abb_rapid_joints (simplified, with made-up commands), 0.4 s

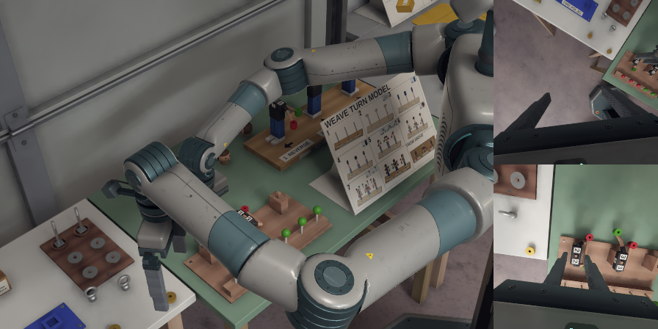R joints 78 3 -93 68 -100 82 102, 665 57 97, 0 0 -100, -60 -80 0, 41. L joints 101 56 -85 88 -84 105 -147, 628 429 380, 0 0 -100, 0 -100 0, 128. Torso joints 781. Base. Camera 304 1227 1357, 16 -74 -65, -98 -17 -5
T_ROB_R: MoveAbsJ [78.3,3.5,-92.7,67.8,-100.1,82.4,102.3], v10, fine, tool0;
T_ROB_R: g_MoveTo 41.4;
T_ROB_L: MoveAbsJ [101.3,55.7,-84.6,87.5,-84.2,104.9,-147.1], v10, fine, tool0;
T_ROB_L: g_MoveTo 128.0;
Set_torso [780.9];
Set_base [0.0,0.0,0.0];

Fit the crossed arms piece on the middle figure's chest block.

T_ROB_R: MoveAbsJ [77.9,3.5,-92.9,67.7,-100.4,82.0,102.2], v10, fine, tool0;
